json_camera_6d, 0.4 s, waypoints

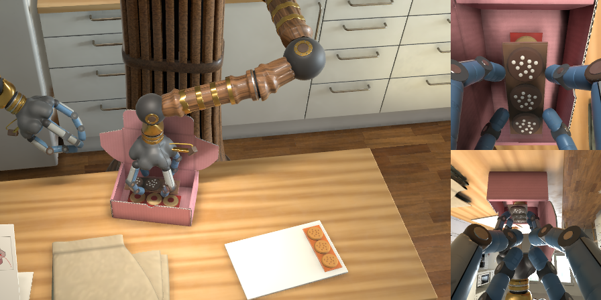R -420 -23 1831, 73 53 43, 55 -83 9, 18, tips 0 -19 178, 18 0 179, 0 19 179, -19 0 179. L -205 92 1887, -5 70 71, 64 57 -52, 75, tips 0 47 178, 49 0 178, 1 -47 178, -47 1 178. Base. Camera 2365, 5 -70 -71
{"right": {"position": [-0.420, -0.023, 1.831], "rotation": [-0.409, -0.169, 0.897, 0.547, -0.832, 0.093], "gripper": 0.018, "thumb": [0.000, -0.019, 0.178], "index": [0.018, 0.000, 0.179], "middle": [0.000, 0.019, 0.179], "ring": [-0.019, 0.000, 0.179]}, "left": {"position": [-0.205, 0.092, 1.887], "rotation": [0.771, -0.425, 0.475, 0.635, 0.569, -0.521], "gripper": 0.075, "thumb": [0.000, 0.047, 0.178], "index": [0.049, 0.000, 0.178], "middle": [0.001, -0.047, 0.178], "ring": [-0.047, 0.001, 0.178]}, "base": [0.000, 0.000, 0.000]}

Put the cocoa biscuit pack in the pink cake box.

{"right": {"position": [-0.421, -0.023, 1.831], "rotation": [-0.409, -0.169, 0.897, 0.548, -0.832, 0.093], "gripper": 0.018, "thumb": [0.000, -0.020, 0.179], "index": [0.019, 0.000, 0.179], "middle": [0.000, 0.019, 0.179], "ring": [-0.019, 0.000, 0.179]}, "left": {"position": [-0.207, 0.110, 1.906], "rotation": [0.770, -0.425, 0.476, 0.636, 0.569, -0.521], "gripper": 0.059, "thumb": [0.001, 0.038, 0.175], "index": [0.034, 0.009, 0.173], "middle": [-0.007, -0.034, 0.174], "ring": [-0.035, -0.007, 0.174]}, "base": [0.000, 0.000, 0.000]}
